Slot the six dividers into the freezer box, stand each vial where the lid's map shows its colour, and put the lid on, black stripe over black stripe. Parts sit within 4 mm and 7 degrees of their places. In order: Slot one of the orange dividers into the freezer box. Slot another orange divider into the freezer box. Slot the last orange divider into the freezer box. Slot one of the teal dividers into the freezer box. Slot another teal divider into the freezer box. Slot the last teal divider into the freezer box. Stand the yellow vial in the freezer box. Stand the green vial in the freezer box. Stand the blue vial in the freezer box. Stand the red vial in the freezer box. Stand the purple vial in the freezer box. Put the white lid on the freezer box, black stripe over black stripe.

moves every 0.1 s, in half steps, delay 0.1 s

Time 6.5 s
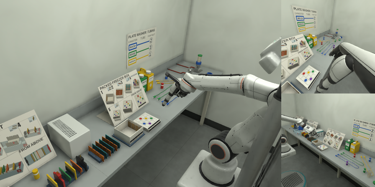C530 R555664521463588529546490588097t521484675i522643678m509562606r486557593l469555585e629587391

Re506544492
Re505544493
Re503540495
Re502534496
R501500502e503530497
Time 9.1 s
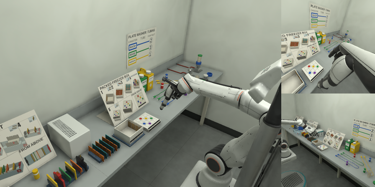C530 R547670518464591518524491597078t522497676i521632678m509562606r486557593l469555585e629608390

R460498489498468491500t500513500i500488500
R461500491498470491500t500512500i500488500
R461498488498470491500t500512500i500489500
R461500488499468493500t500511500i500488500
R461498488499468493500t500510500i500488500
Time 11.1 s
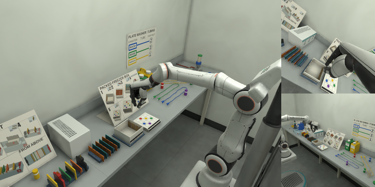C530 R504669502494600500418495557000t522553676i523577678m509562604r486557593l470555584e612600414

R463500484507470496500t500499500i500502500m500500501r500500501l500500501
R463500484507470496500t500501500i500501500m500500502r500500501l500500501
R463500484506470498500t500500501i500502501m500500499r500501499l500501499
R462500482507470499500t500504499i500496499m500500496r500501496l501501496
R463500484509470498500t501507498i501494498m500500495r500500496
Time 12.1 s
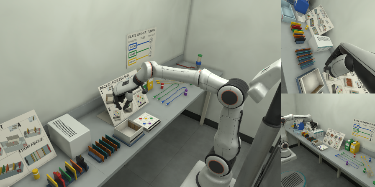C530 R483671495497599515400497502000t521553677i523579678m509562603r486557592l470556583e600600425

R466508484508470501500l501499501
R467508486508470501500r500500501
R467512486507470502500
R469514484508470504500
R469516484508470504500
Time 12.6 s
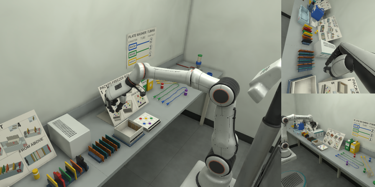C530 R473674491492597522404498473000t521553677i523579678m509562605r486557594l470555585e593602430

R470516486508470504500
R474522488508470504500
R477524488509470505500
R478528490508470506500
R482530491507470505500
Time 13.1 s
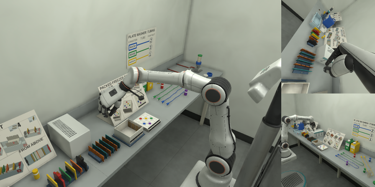C530 R464680487482594528416499446000t521553677i523579678m509562605r486557594l470555585e587603434

R488534495507470505500
R491536495506470508500
R497538497506470508500
R502534499505474506500
R502520499503484503500
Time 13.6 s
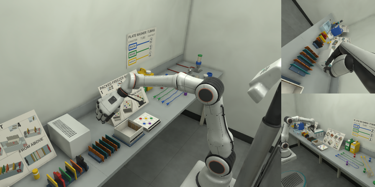C530 R460690486469591527434500425000t521553677i523579678m509562605r486557594l470555585e581606438

hold
hold
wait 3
R504496499
hold
hold
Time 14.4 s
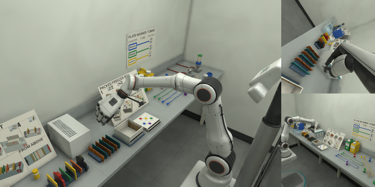C530 R460691486467591526438500422000t521553677i523579678m509562605r486557594l470555585e580606439

hold
R503500500
R503508500e500510500
R503522500e500526500
R503538500e500538500
R503548500e498542501
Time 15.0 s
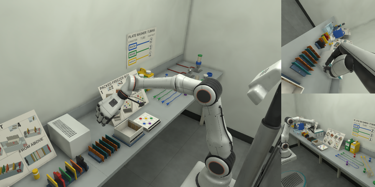C530 R460694486467591526438500422000t521553677i523579678m509562605r486557594l470555585e580609439

R503548500e498542501
R502540499e500540500
R502536499e502540499
R503536500e502540499
R503532500e502540499
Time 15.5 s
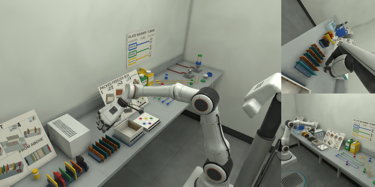C530 R460706486467591526438500422000t521553677i523579678m509562605r486557594l470555585e580620439

R503516500e503530497
hold
hold
hold
hold
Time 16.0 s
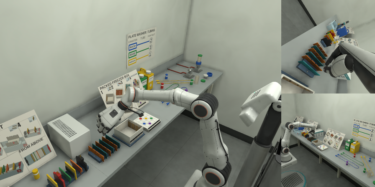C530 R460711486467591526438500422000t521553677i523579678m509562605r486557594l470555585e580626439

R510520497
R518542493
R513552494
R506550498
R504540499502498499500
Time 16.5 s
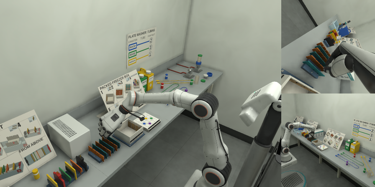C530 R462718485467591526438500422000t521553677i523579678m509562605r486557594l470555585e580626439

R503528500
R502512499501500502500
hold
hold
Rt500503500i500498500
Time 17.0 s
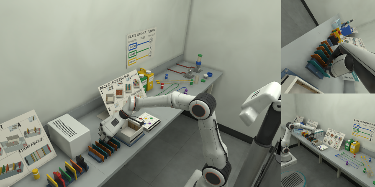C530 R462725485467590527438500422000t521553677i523579678m509562605r486557594l470555585e579627440

Rt501505500i501496500
Rt501505500
Rt500501500i500498500
Rt500504498i500496498m500500499r500500499
Rt501508497i501493497m500500496r500500496l500501497
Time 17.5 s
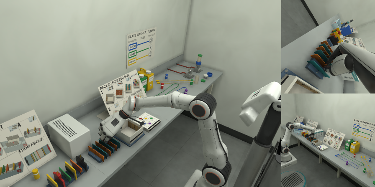C530 R462725485467590527438500422000t521556677i523578679m509562605r486557594l470555585e579627440

Rt501511496i501491496m500499495l501500496
Rt501510497m500500495r500500496l501501496
Rt501509497m500500495r500500496l501501496
Rm500500496r500500496
Rm500500496r500501496l500501497
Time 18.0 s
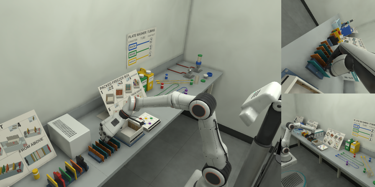C530 R462725485467590527438500422000t521557676i523577678m509562598r486557588l470556579e579627440

R503494500m500500496r500501496l500501497
R503474500
R503452500m500500496r499501496l500501497
R503436500499506498500m500500496l500501497
R503432500499512498500
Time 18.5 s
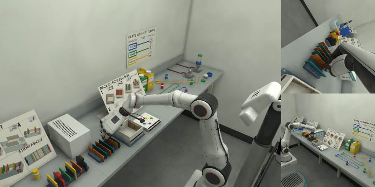C530 R463719485467590527438500422000t521557676i523577677m509562593r486558582l470558575e580626439

R509442505496522498500i501491497m500501497r500502498l500501498
R519456510495532497500
R527468517495536497500
R534474519497536497500
R536482522499536498500
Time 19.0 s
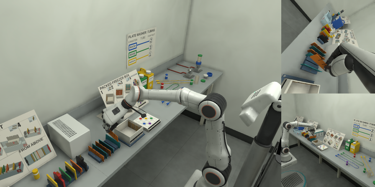C530 R467706488477593530420499440000t521557676i523577678m509563590r486560580l469559572e587623434

R536486522499536498500
R538490523499534498500
R539492522502534499500
R541494523503536500500
R539498522503536500500
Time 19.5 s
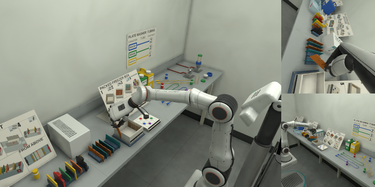C530 R478704494489593534404500470000t521557676i523577678m509563590r486560580l469559572e596621428

R539498522503536503500
R539498522503536503500
R541498523505536503500
R538500523505534503500
R538500523507534505500
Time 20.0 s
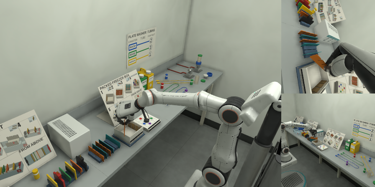C530 R489704501499593538400497504000t521557676i523577678m509563590r486560580l469559572e604620422

R539500522507534505500
R538500520507534505500
R536502522507534505500
R532510520507532505500
R527514517507528505500
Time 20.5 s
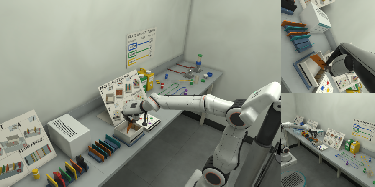C530 R499704507506591541407490536000t521557676i523577678m509563590r486560580l469559572e610620418

R515510508507516502500
hold
hold
hold
hold
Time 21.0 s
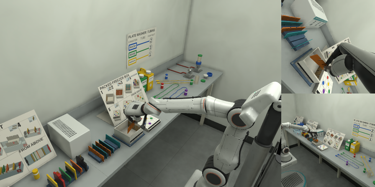C530 R502706509508590543411487544000t521557676i523577678m509563590r486560580l469559572e611620417

hold
hold
R500500500
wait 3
R503504503496502495500
R504512505492502491500
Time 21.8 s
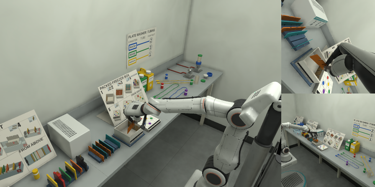C530 R501706509509590543411487544000t521557676i523577678m509563590r486560580l469559572e611620417

R503518503494500492500
R503520500497502497500
R502518499500512500500
R502516499500522500500
R502510499500530500500
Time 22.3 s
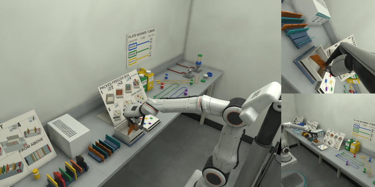C530 R502711509515591539413493549000t521557676i523577678m509563590r486560580l469559572e607620420

R502506499500532500500
R502502499502522499500
hold
hold
hold
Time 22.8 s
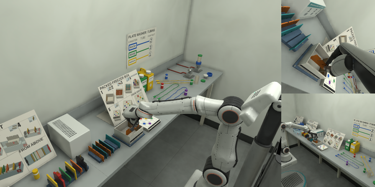C530 R503713509523591535425493566000t521557676i523577678m509563590r486560580l469559572e603620422

R502500499501500504500
R502500499502500506500
R503504500
R503508500
R503510500
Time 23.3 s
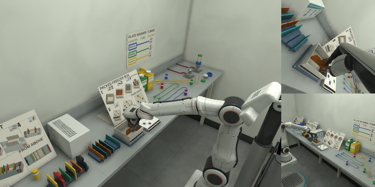C530 R503713509521591536425491566000t521557676i523577678m509563590r486560580l469559572e604620422

R502508499
R502506499
hold
hold
hold
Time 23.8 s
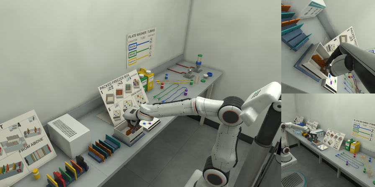C530 R503715509521591536425491566000t521557676i523577678m509563590r486560580l469559572e603620422

R499494498502500499500
R497490500505500496500
R499488498
R502486499
R503490500
hold
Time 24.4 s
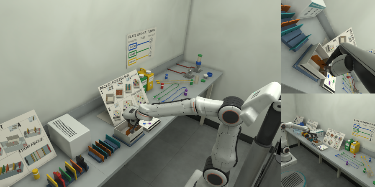C530 R502713509522590538425491565000t521557676i523577678m509563590r486560580l469559572e603620422

hold
R501498502497502500500
R501498502496504501500
R503502500
R503506500
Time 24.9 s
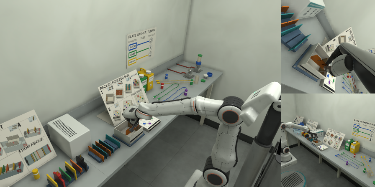C530 R502713509523590536426492567000t521557676i523577678m509563590r486560580l469559572e603620422

R501510502
R500512500
hold
hold
R503498500
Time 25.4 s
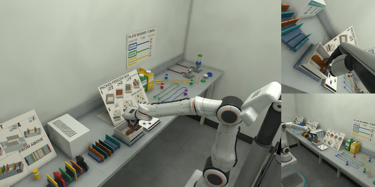C530 R502715509523591536426492567000t521557676i523577678m509563590r486560580l469559572e602620423

hold
R503500500t502508498i501492498m500501499r499501499
R502510499500498503500t502506498i501494498
R502518499t502505498i501495498
R501522502495498497500i501495498m500499501r500500501l501500501
R498524504488500489500t501505499i500496499m500499502
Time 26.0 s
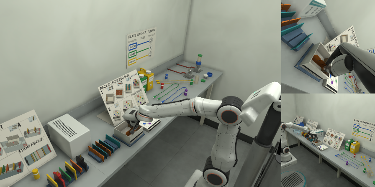C530 R503717509521591536426491566000t521557676i523577678m509564589r485561579l469559572e602620423

R497522505485500482500t501504499m500499503r500500502l501499502
R495520504484500477500r500499502l501499502
R495518504484500477500i501496499m500500503
R497516505483500480500r500499502l501499502
R498514504487500485500m500499502
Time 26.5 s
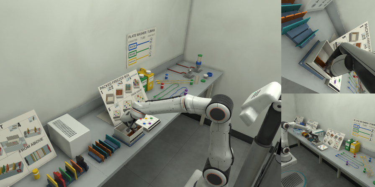C530 R502724509536590524426513566000t521556676i523577678m509563592r486560582l469558575e591622429

R498510501491500489500
R500506500495500494500i500497499
Rm500500501
Rr500500501
Rl500500501
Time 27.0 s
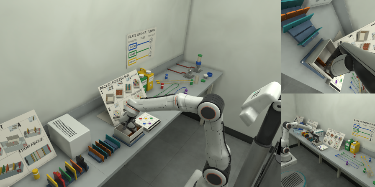C530 R502726509545588517427524564000t522555677i523577678m509562595r486559584l470558576e585624432

Rt500504499i500498499
Rt500501500i500499500r500500499l501500500
Rt500499500i500501500r500500499l500500499
Rt500499500i500501500
Rt500498500i500502500
Rt500498500i499503500
Rl501500500
Rm500500503r500499503l501500502
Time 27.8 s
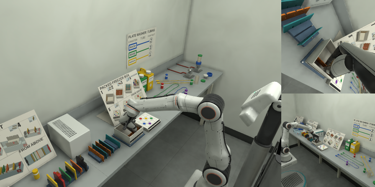C530 R502726509544588517427524564000t521553677i523579678m509563595r486559584l469558576e585623432

R500498500
Rt500499500i500501500m500500503l500500502
R498498501m500499504r500500503l500499502
R500496503i500501500m500499505l500499502
R498494504m500499505r500501504l500500502
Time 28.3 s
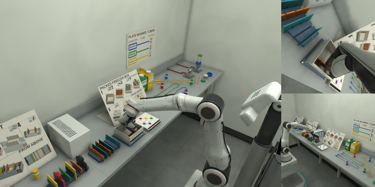C530 R502726509544588517427524564000t521552677i523581678m509562599r486558587l469557578e585624433

R498490501r500500503l501500502
R500488500r500500503l501500502
Rr500499502l500500502
Rl500500502
Rm499501501r500499501
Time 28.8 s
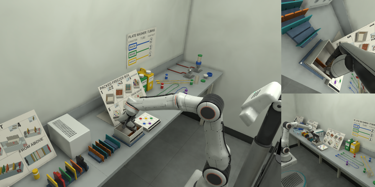C530 R501724510544588517427524564000t521551677i523581678m509561604r486558592l469557582e585624433

Rr500499501l501499502
R501494502t500502500i500498500m500500502r500500501l501499502
R503474500t500504499i500497499m500500501l501499501
R500454497500498500500t500502500i500498500l500500501
R491452489501488502500t500503499i500498499
R482464481503476503500t501506499i501495499m500500497r500500497l500500498
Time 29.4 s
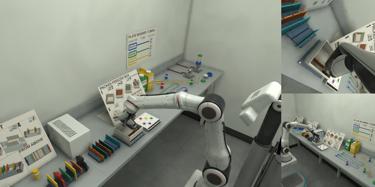C530 R501719510544588517427524564000t521554676i523579678m509562606r486557594l470555584e586623432

R475478474503468503500t500499500i500500501m501500500r499500500l501500500
R471488469501464504500i500502501m500500501
R469496469502464506500m500500502r500500502l500500501
R467498467502464506500
R467498467501464507500
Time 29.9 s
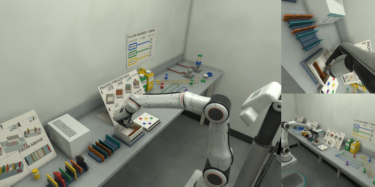C530 R493714504534589531411520540000t521554676i523579678m509562606r486557593l470556585e591622428

R469498469499464508500
R470500470498464507500
R470502470500464506500
R468500472498464507500
R468498472498464507500
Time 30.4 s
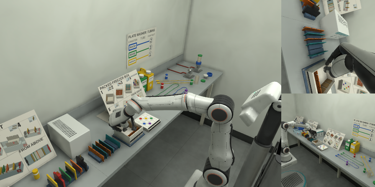C530 R483714496518589542402516508000t521553676i523580678m509562606r486557594l469556584e593621427

R470498473498464507500
R468500472496464508500
R468500475496464508500
R468500475495464507500
R468500475495466507500
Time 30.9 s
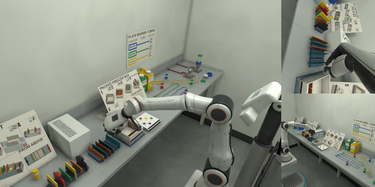C530 R472714488498590544404511474000t521553676i523580678m509562606r486557594l469556584e592621427

R470500473495464507500
R468498475497464505500
R468500475494464505500
R468502475494464505500
R468504477494464505500
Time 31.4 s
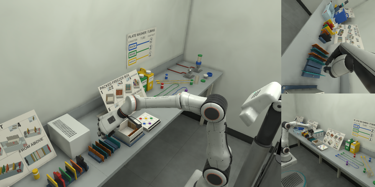C530 R462714480480590538418506443000t521553676i523580678m509562606r486557594l469556584e587623431

R469510479494464505500
R476516484494468505500
R487512490497480503500
hold
hold
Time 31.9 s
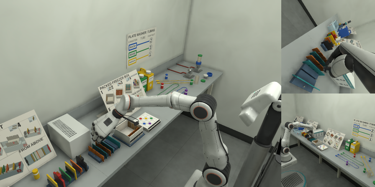C530 R454717474467590527438501422000t521553676i523580678m509562606r486557594l469556584e578626436

hold
hold
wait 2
R504498499
hold
hold
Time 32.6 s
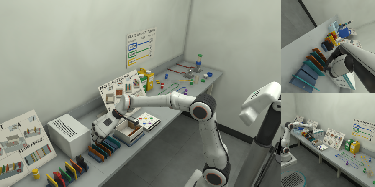C530 R454717474467591527438500422000t521553676i523580678m509562606r486557594l469556584e578626437

hold
R503512500
R503526500
R501530502
R500524500498500501500
R503520500
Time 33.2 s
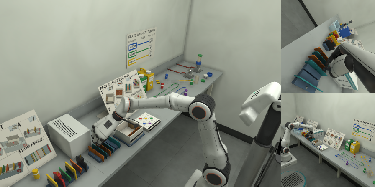C530 R454721474467591527438500422000t521553676i523580678m509562606r486557594l469556584e577627437

R504516499
R503506500
R502500499
hold
Rt500503500i500498500
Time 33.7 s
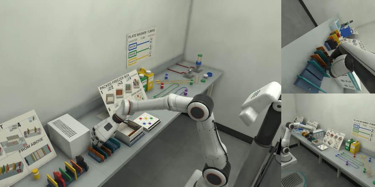C530 R454725474467591526438500422000t521553676i523579678m509562606r486557594l469556584e576627438

R503498500t500505500i500496500
Ri500495500
Rt500502500
Rt501503499i501496499m500500499r500500499
Rt501507497i501493497m500500496r500500496l501501497
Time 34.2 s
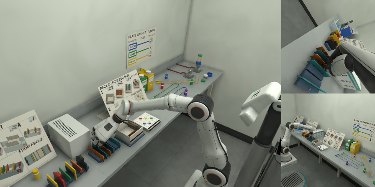C530 R454725474467591526438500422000t521556677i523577679m509562606r486557594l469556584e576627438

Rt501510496i501491496m500499495l501501496
Ri501491496m500500495r500500496
Rt501510497m500500495r500500496l501501496
Ri502490497m500500495r500500496
Rm500500496r500501496l501501497
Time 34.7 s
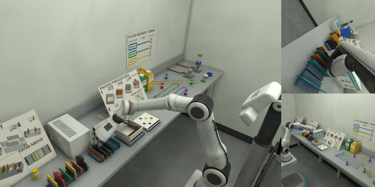C530 R454725474467591526438500422000t521557676i523576678m509562599r486557589l470557580e576627438

R503494500m500500496r500501496l500501497
R503474500m500500496r499501496l500501497
R503452500500502500500
R503434500500506500500m500501496r499501497l500501497
R504430502500512500500
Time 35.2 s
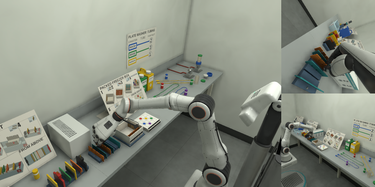C530 R454720474467591526437500422000t521557676i524576678m509562593r486558583l470558575e577627437

R512438511498522501500
R521452525497532503500m500501498r500502498l500500499
R528470534497534503500
R532476538498536504500
R533484540500536503500
